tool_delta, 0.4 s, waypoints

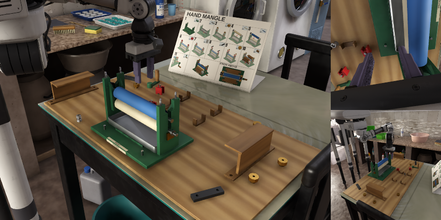R -71 424 972, -1 100 -1, -68 -2 -74, 44. Base. Camera 609, 0 49 87, 100 0 0

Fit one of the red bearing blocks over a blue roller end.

R450419605501501487500 B500500500
